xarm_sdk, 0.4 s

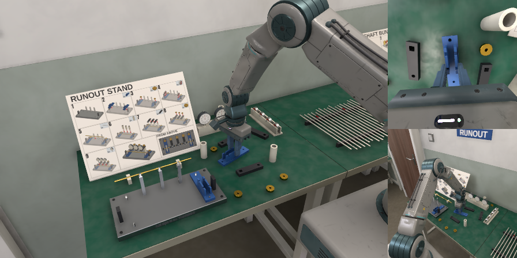R 577 159 32, 0 0 -100, 96 29 1, 23. Base. Camera -145 560 668, 79 -28 -55, -37 -93 -6
arm.set_servo_cartesian([577.0, 159.2, 31.5, 179.7, -0.2, 106.9])
arm.set_gripper_position(177)
base.move(0.0, 0.0, 0.0)

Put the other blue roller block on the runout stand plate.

arm.set_servo_cartesian([576.6, 160.2, 57.3, 179.7, -0.2, 106.9])
arm.set_gripper_position(0)
